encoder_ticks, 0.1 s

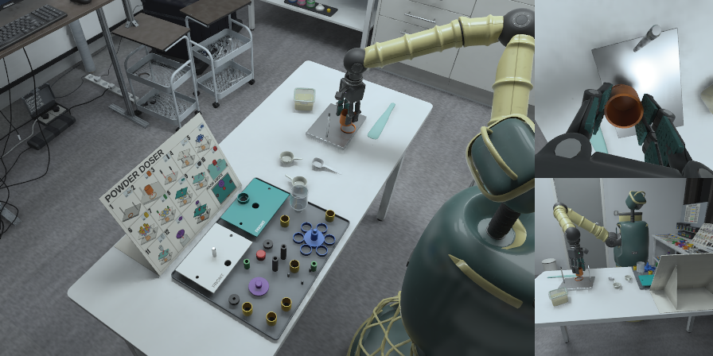R joints 161 53 13 113 -60 -69 -32, 625 -439 91, 1 1 -100, 87 -49 0, 46. Torso joints 385. Base. Camera 160 798 1185, 37 -55 -75, -84 -55 -1
3882,2646,2200,3338,1370,1269,1679,46,385,0,0,2048

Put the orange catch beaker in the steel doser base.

3883,2649,2195,3341,1366,1272,1678,39,385,0,0,2048
